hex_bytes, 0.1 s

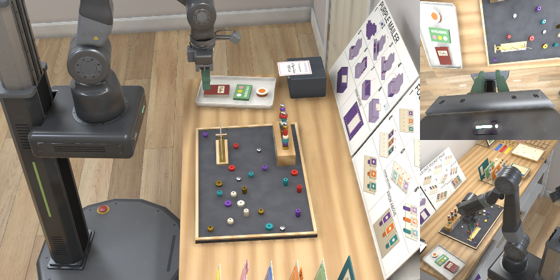R -76 1055 1523, 0 100 1, -1 1 -100, 25. Camera 1244, -4 64 77, 100 6 0

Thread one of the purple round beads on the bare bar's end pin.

7E68188AC800800800C5A
